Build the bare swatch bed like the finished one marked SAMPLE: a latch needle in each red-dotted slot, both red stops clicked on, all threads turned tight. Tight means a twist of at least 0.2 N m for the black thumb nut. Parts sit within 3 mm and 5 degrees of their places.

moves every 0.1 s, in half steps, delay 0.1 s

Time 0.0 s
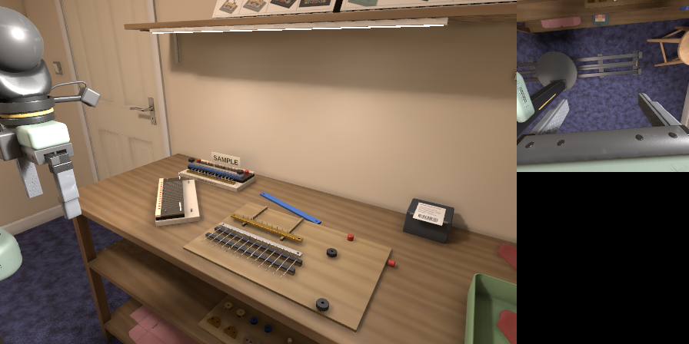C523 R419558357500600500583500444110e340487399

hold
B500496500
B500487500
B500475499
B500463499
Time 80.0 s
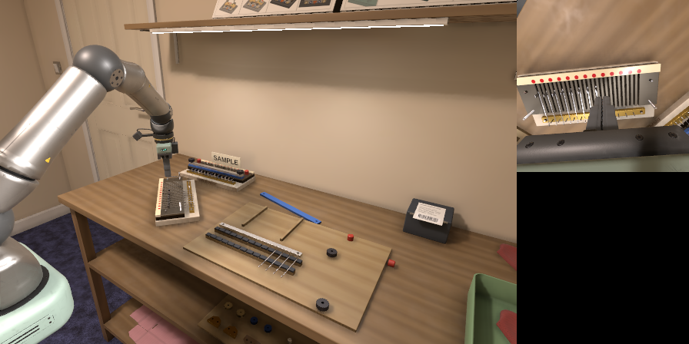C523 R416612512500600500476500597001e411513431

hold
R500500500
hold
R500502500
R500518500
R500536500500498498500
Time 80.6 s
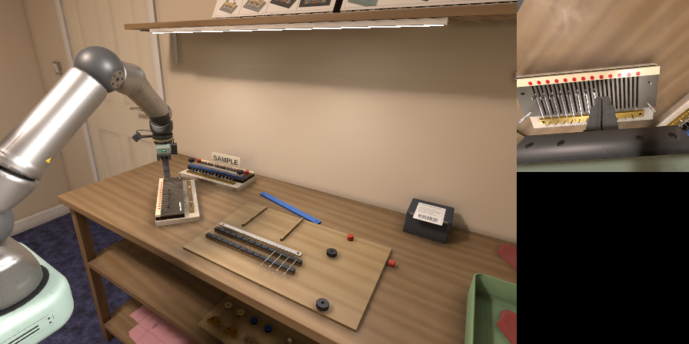C523 R416613512500600500477500597001e411514432

R500550500
R500552500500500500500
R500540500
R500524500
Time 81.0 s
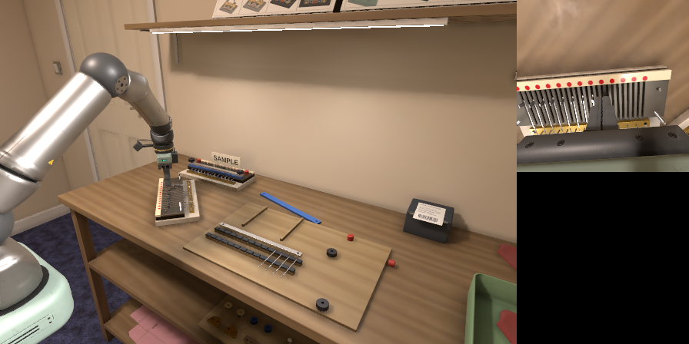C523 R416624512500600500476500597001e412518435

R500510500
hold
hold
R500500502500500500510
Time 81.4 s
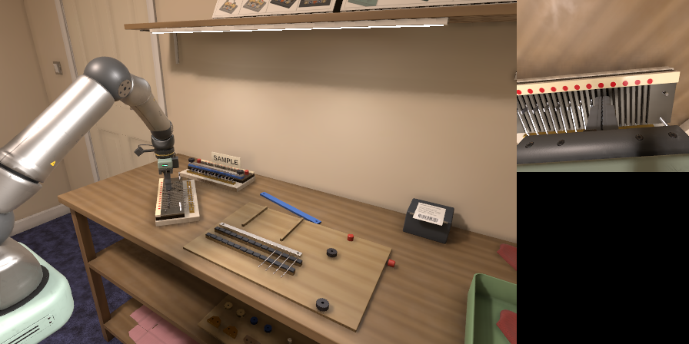C523 R416626512500600500476500597001e412519436

hold
hold
hold
hold
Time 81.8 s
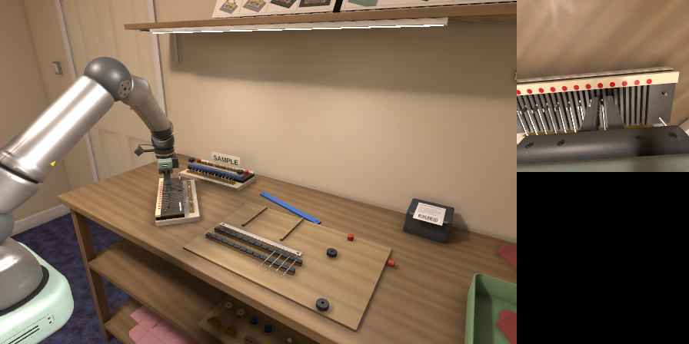C523 R416626512500600500476500597010e412519436

hold
R500486498e505496493
R503470496500502500500
R515450486500514500500
R529440475500528500500
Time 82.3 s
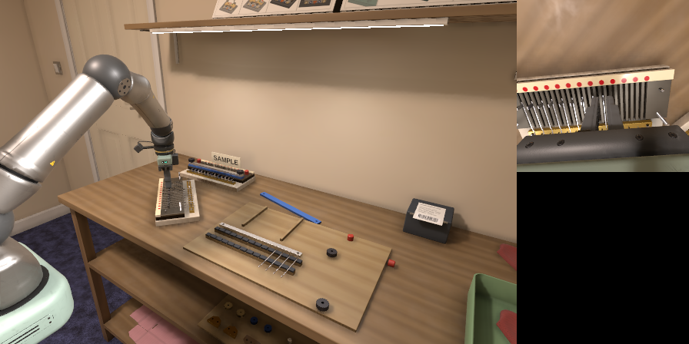C523 R417619511500600500480500598010e413516433

R554448451500544500500
R575464432500558500500
R587482422500562500500
R590496419500564500500
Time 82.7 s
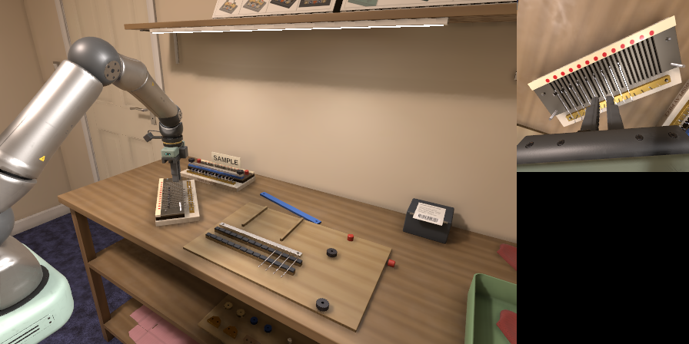C523 R432611498500600500520500598010e413507421

R590504419500564500500
R590504419500564500500
R590504419498564502500
R590504419498564502500
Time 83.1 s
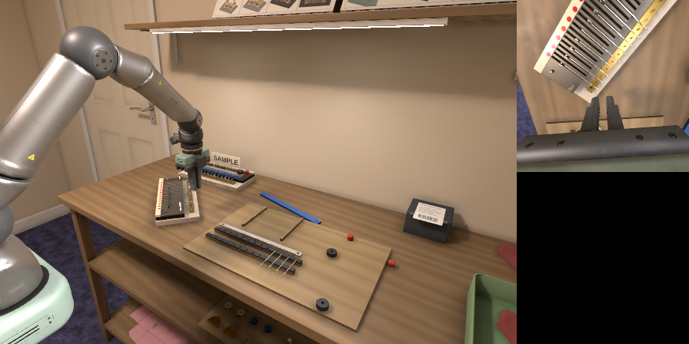C523 R452612480500600500564500577010e416504413

R590506419500564500500
R590506419500564498500
R590506419500564500500
R590506419500564500500
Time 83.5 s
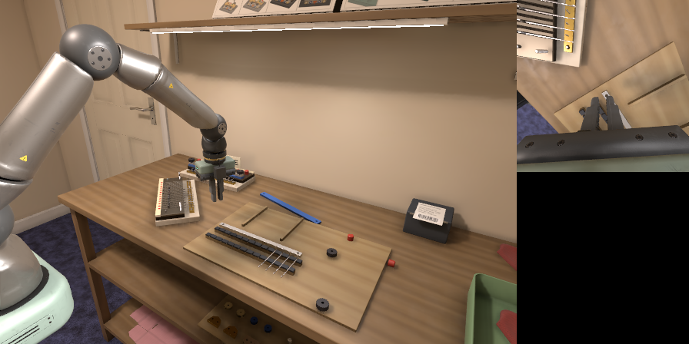C523 R472613462500600500593500537010e421504407

R590506417498564500500
R590506419498564500500
R590508421500564500500
R588510420500562500500
